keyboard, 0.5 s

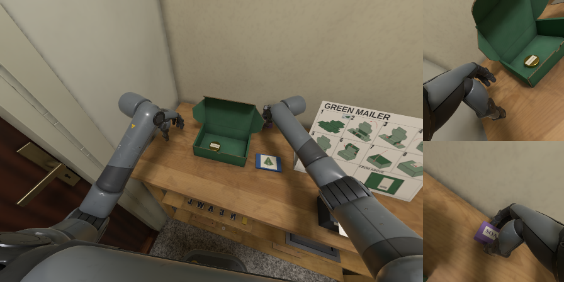R 278 561 599, -17 98 5, 18 -1 98, 46, tips 17 16 124, 26 78 125, 6 79 124, -15 78 121. L -162 490 463, -1 100 -1, -50 -1 -87, 69, tips 16 -4 124, 27 -89 125, 6 -90 125, -16 -90 121. Base. Head 8 50. Camera 617, 0 77 64, 100 0 0

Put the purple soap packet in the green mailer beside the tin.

R> d3 r15 x14
